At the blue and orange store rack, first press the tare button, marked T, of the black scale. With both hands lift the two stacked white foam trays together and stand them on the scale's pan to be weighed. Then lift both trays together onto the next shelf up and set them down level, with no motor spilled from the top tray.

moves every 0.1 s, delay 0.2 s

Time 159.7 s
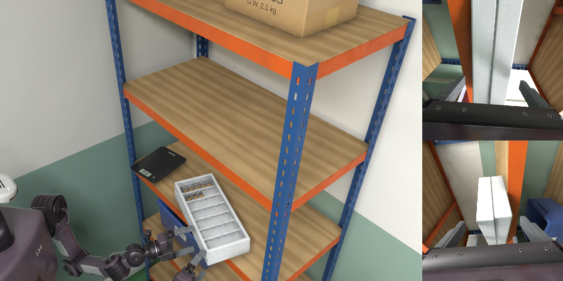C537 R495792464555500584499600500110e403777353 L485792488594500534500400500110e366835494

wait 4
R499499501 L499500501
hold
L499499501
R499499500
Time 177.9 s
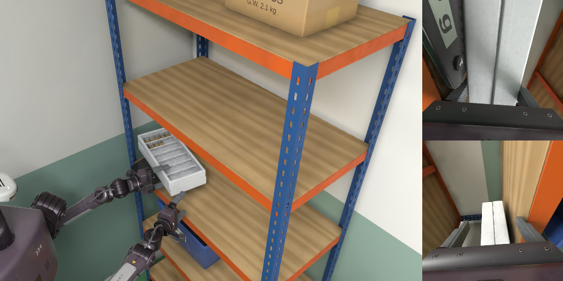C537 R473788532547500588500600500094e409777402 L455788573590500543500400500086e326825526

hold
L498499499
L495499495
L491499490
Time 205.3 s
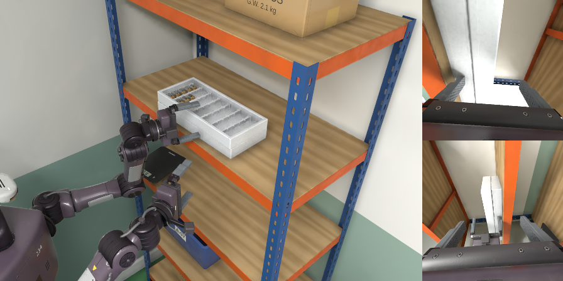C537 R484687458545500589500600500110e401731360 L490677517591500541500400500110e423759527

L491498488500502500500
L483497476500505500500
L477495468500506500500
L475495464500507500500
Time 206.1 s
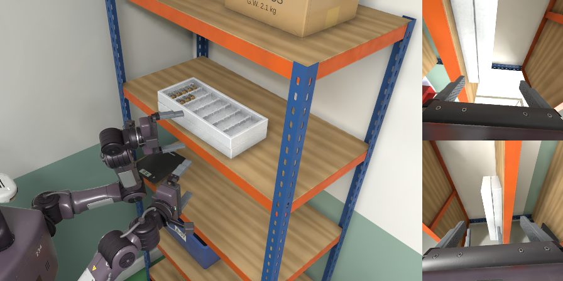C537 R484687458545500589500600500110e401731360 L477675498596500528500400500110e425757520

L489498485500503500500e502498492
Le501500497
hold
hold
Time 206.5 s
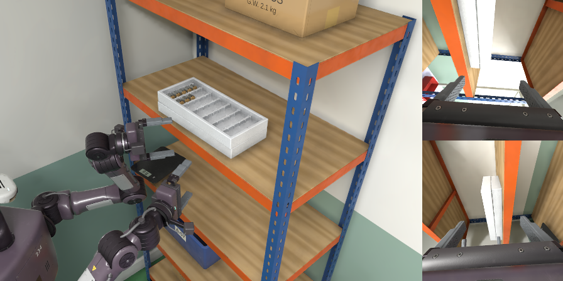C537 R484687458545500589500600500110e401731360 L471674489598500522500400500110e427755515

hold
hold
hold
hold
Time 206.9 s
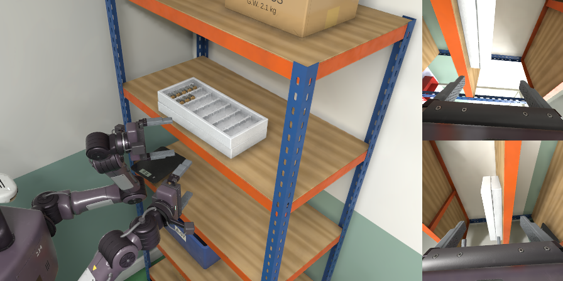C537 R484687458545500589500600500110e401731360 L471674489598500522500400500110e426754515

hold
hold
hold
hold
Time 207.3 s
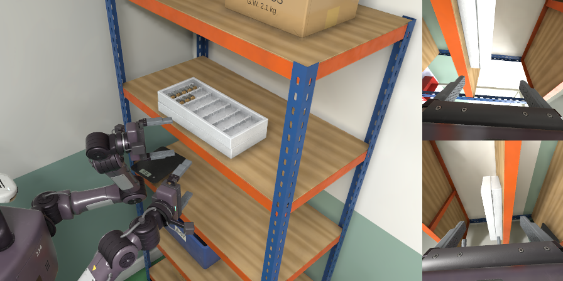C537 R484687458545500589500600500110e401731360 L471674489598500522500400500110e427755515

hold
hold
hold
hold
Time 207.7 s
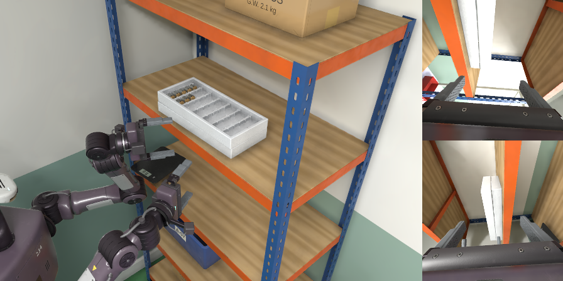C537 R484687458545500589500600500110e401731360 L471674489598500522500400500110e427755515

done
